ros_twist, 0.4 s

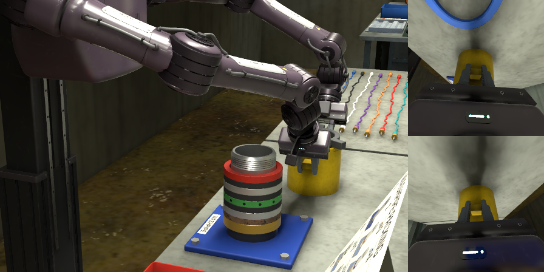R 484 246 81, -1 57 -82, -100 -2 0, 24. L 482 416 80, 1 -58 -82, 100 1 0, 24. Camera 746 -1100 583, -35 89 -30, 93 36 0

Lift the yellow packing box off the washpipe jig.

right_twist: {linear: {x: -0.001, y: 0.002, z: -0.009}, angular: {x: 0.01, y: 0.01, z: -0.01}}
right_gripper: {position: 0.056}
left_twist: {linear: {x: 0.000, y: -0.005, z: -0.010}, angular: {x: 0.01, y: 0.00, z: 0.00}}
left_gripper: {position: 0.056}
